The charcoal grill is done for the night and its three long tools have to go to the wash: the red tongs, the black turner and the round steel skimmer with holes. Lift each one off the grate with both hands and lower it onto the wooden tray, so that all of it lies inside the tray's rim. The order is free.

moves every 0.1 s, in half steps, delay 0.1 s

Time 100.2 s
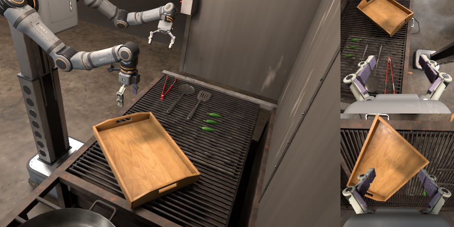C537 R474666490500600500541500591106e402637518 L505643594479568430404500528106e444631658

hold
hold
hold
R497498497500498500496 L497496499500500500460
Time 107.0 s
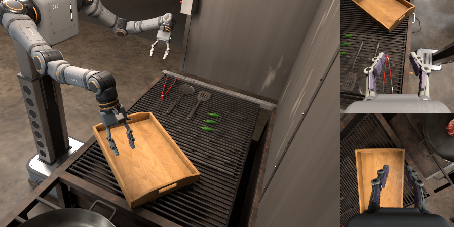C537 R480661410533591474414517452046e399623477 L505659594479568430404500528066e443646658

R496552501e504546500 L496552501e503556492
R496550501e504546500 L498552501e504556494
R496550501e504546500 L498550501e504556494
R496552501e504548500 L498550501e503556492
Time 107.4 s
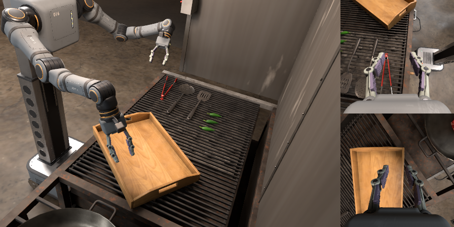C537 R480670410533591474414517452046e400631477 L505668594479568430404500528066e443655658

R496554501e504550500 L496552501e503558492
R496556501e503552501 L496554501e504560494
R497558503e503554501 L496558501e503562492
R497558503e503554501 L498558501e503562492
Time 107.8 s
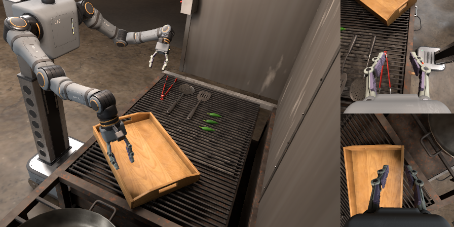C537 R480679410533591474414517452046e400640477 L504676594479568430404500528066e443664658

R497556503e503552501 L498558501e503560492
R496556501e502550499 L498556501e503558492
R496552501e502548499 L496552501e504556494
R494550502e502548499 L496550501e504556494
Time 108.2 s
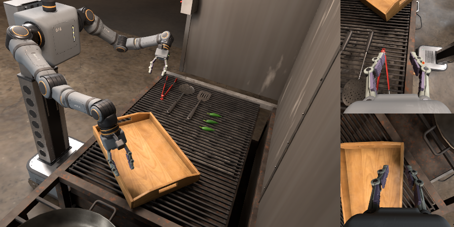C537 R480688410533591474414517452046e400649477 L505686594479568430404500528066e443673658

R496544501e504546499 L496544501e504554494
R496534501e504538499 L498534501e506548493
R496520501 L498522501
hold
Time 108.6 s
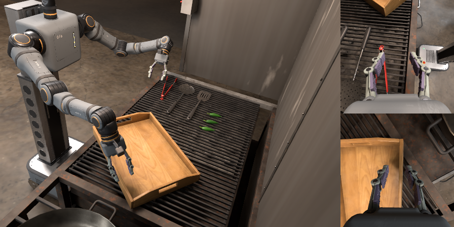C537 R480695410533591474414517452046e400657477 L505692594479568430404500528066e443681658

hold
hold
hold
hold
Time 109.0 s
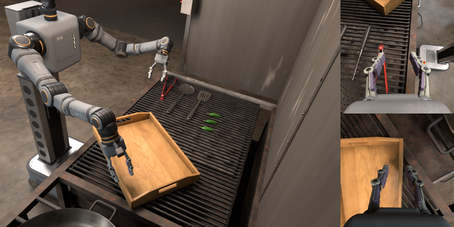C537 R480695410533591474414517452046e400657477 L504692594479568430404500528066e443681658

R494514489502500499500
R494526479
R491542478
R493550488
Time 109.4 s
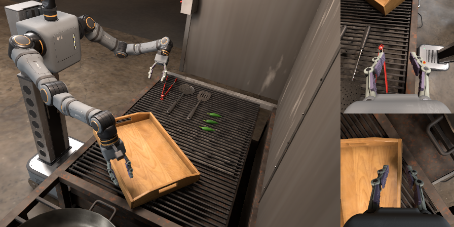C537 R479698407533591475414517452046e400654476 L504693594479568430404500528066e443681658

R494550496500500500500
R496542501
R496526501
hold
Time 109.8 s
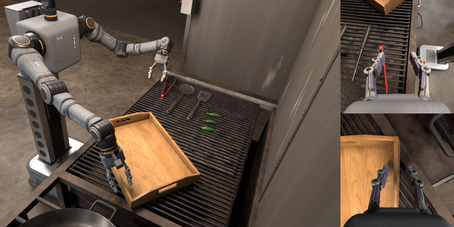C537 R479706406533591475414517452046e400653476 L505693594479568430404500528066e443681658

hold
R495500504500500500460
R495498504500500500460
R495498504500500500460
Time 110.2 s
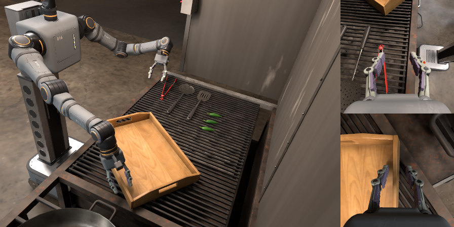C537 R479706406533591475414517452039e401653477 L504693594479568430404500528066e443681658

R495496504500500500461
hold
hold
hold
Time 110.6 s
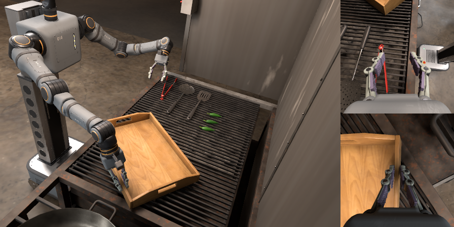C537 R479706407532591474414517451014e401653477 L505693594479568430404500528066e443681658

R494498502
hold
hold
hold
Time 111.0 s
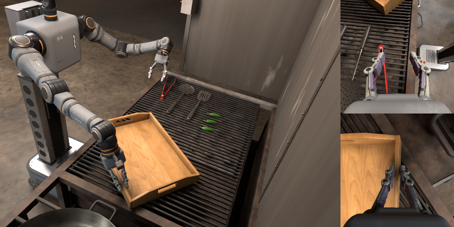C537 R479706407532591474414516451013e401653477 L505693594479568430404500528066e443681658

R490498512501506497500 L516504515496500501500
R485496527501512497500 L539510530494498502500
R477496547501518497500 L562520551491498504500
R470496567503524497500 L578526565487496505500
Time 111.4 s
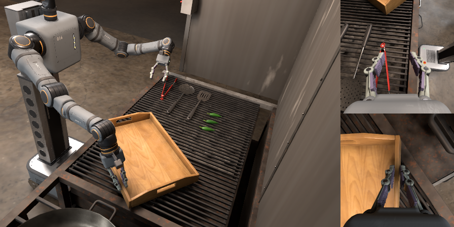C537 R478706409530591472412515455013e398662478 L510694597479566428404499528066e446680657

R457496585503528497500 L578528571487496505500
R441496593503532497500 L571526569489496504500
R423496589503534497500 L554520559492496501500
R406498579503534497500 L539514545494498500500
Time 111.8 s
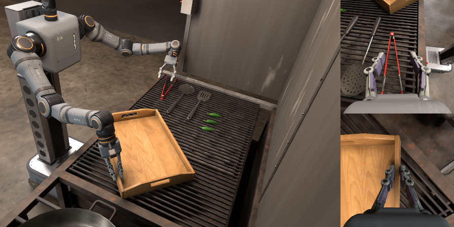C537 R470706422526591467407515468014e390679483 L522699608478560423404498526066e453673652

R392496565503534497500 L521508528
R385498552503534497500
R380498545503534497500
R379498542504534499500
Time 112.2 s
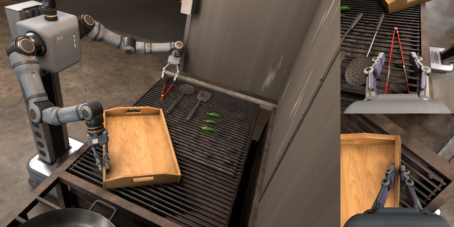C537 R453706431521591464403517485013e375690484 L525700611478559422404498526066e456670650

R377498542502534499500
R379498542502534499500
R384498544502532499500
R392498541502530499500
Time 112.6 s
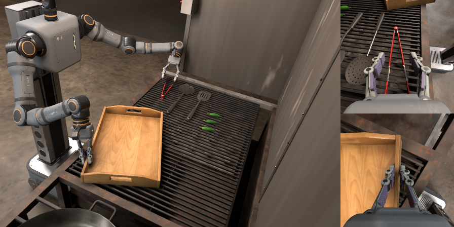C537 R435706437514591461402517504013e358693481 L525700611478559422403499526066e456670650

R405498538502526499500
R421498534499524498500
R436498529499520498500
R449498524499516498533
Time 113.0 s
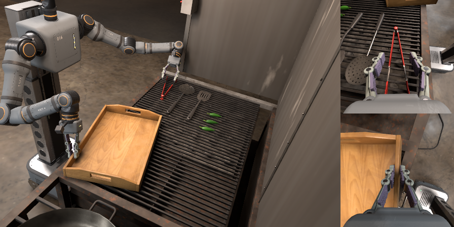C537 R421706443508591460403517518013e344689477 L525700611478559422403499526066e456670650

R467498515
hold
R491498504
hold
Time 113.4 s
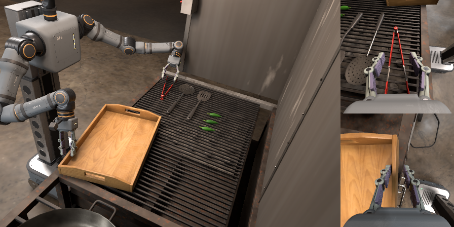C537 R418706445507591459404517522046e339686474 L525700611478559422403499526066e456670650

hold
hold
hold
hold
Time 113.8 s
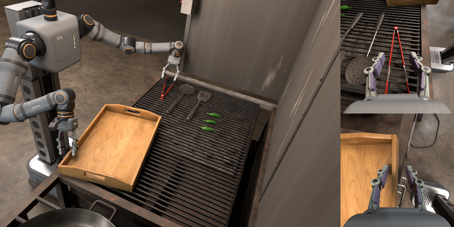C537 R418706445507591459404517522046e339686474 L525700611478559422403499526066e456670650

hold
R499500496
hold
hold
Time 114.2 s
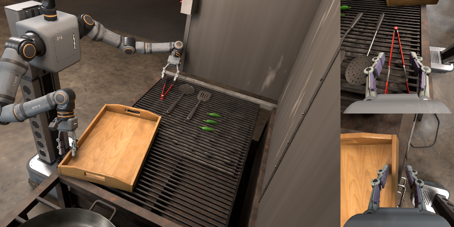C537 R418706445507591459404517522046e339686474 L525700611478559422403499526066e456670650

R497498499
hold
hold
L497500499
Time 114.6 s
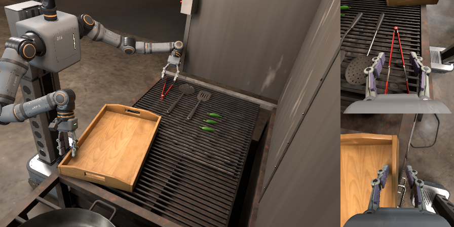C537 R418706445507591459404517522046e339686474 L525700611478559422403499526066e456670650

L498504501
L498510501
L498512501499498498500
L498514501
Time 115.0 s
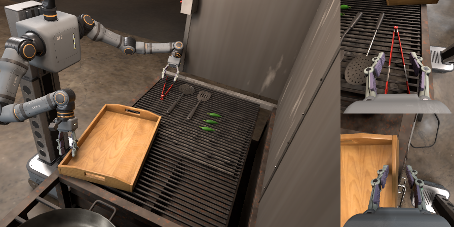C537 R418706445507591459404517522046e339686474 L525701611478559422403499526066e456670649

L498512501
L498514501
L499514498497498499500
L499514498
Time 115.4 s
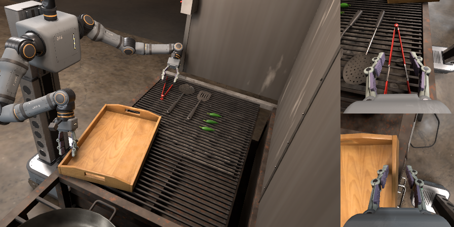C537 R418706445507591459404517522046e339686474 L525704611479559422403500525066e456670649

L498514501
L498514501
L498514501
L497512499
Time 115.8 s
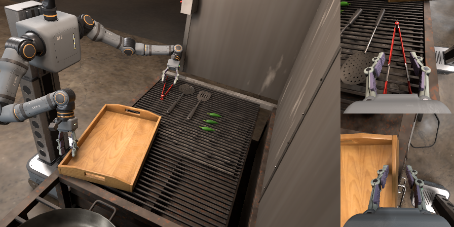C537 R418706445507591459404517522046e339686474 L526706611480558421403500525066e456671649

L497512499
L496512500
L496514500
L496514501
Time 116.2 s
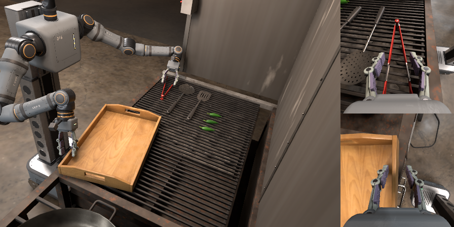C537 R418706445507591459404517522046e339686474 L526709611480558421403500524066e456671648

L498514501
L498512501
L497512499
L497512499
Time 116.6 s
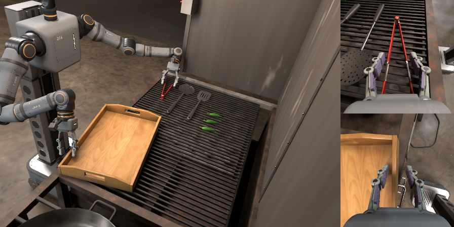C537 R418706445507591459404517522046e339686474 L526711611480558421403500525066e456671648

L496512500
L496514501
L496514501
L498512501
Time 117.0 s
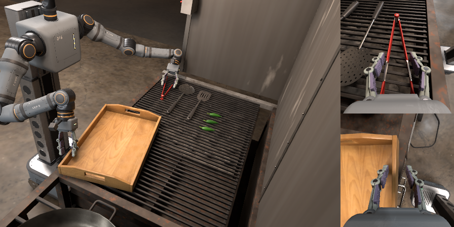C537 R418706445507591459404517522046e339686474 L525713611480558421403500525066e457671647

L498498501
hold
hold
hold
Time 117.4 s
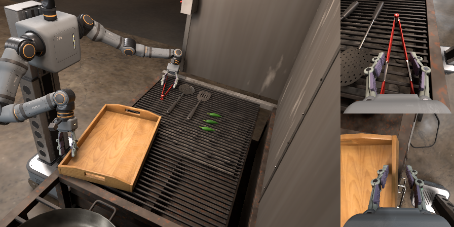C537 R418706445507591459404517522046e339686474 L526713611480558421403500525066e457670647

hold
hold
R498474501498500494500 L498492501501500497460
R501448502498500490500 L499488503501500497460
